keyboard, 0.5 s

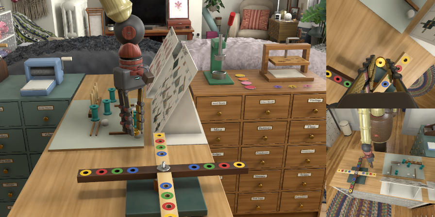R -92 435 976, 0 100 1, 76 0 65, 28. Base. Camera 574, 0 37 93, 100 1 0

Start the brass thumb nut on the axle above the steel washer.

> d57 r18 s101 q18 x12
